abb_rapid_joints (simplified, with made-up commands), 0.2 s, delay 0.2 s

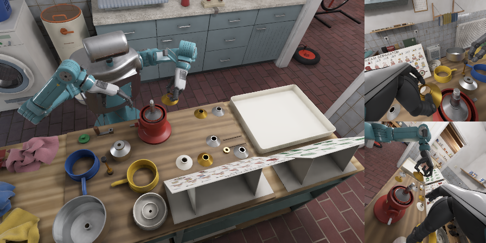R joints 140 39 -63 90 105 -86 13, 558 -121 1095, 11 13 -99, 64 75 17, 96, tips 15 -12 123, 21 106 124, 4 106 125. L joints 136 32 -67 72 104 -82 39, 635 94 1079, -17 -47 -87, -94 34 0, 19, tips 17 -23 107, 17 -69 108, 6 -45 63. Torso joints 61. Base. Camera 1196 -289 1767, -47 40 -79, 60 80 4
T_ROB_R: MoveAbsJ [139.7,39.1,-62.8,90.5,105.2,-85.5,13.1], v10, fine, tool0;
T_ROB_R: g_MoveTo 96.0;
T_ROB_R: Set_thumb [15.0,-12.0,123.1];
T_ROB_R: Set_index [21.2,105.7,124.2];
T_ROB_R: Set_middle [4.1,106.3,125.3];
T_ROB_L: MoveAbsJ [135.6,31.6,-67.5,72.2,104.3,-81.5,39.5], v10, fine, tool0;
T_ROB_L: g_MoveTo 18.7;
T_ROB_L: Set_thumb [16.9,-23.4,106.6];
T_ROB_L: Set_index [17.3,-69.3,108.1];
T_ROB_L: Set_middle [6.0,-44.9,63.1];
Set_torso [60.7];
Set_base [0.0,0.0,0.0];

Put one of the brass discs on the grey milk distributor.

T_ROB_R: Set_index [21.2,105.6,124.3];
T_ROB_L: MoveAbsJ [139.0,28.1,-69.4,81.3,103.6,-78.2,52.7], v200, fine, tool0;
T_ROB_L: g_MoveTo 3.4;
T_ROB_L: Set_thumb [16.8,-28.1,104.8];
T_ROB_L: Set_index [18.4,-62.1,105.5];
T_ROB_L: Set_middle [6.0,-45.0,63.0];
